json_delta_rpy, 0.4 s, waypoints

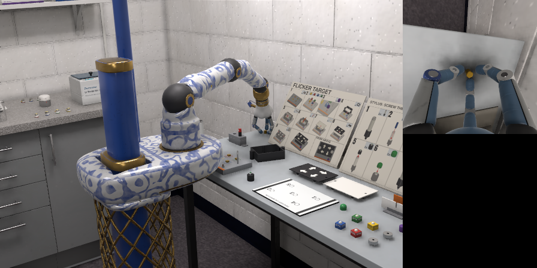R 694 326 18, 24 18 -95, 90 -41 15, 26, tips 0 -21 146, 18 11 146, -18 11 147. Base. Camera -712 -1475 712, 48 83 -29, 86 -52 -5

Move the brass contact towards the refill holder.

{"arm": {"position": {"x": 0.1, "y": 0.2, "z": 0.0}, "grip": 0.08, "thumb": {"thumb_x": 0.0, "thumb_y": 6.6, "thumb_z": 0.0}, "index": {"index_x": -6.2, "index_y": -3.8, "index_z": 0.1}, "middle": {"middle_x": 7.2, "middle_y": -4.8, "middle_z": 0.1}}, "base": {"forward": 0.1, "left": 0.0, "turn_left": 0.0}}
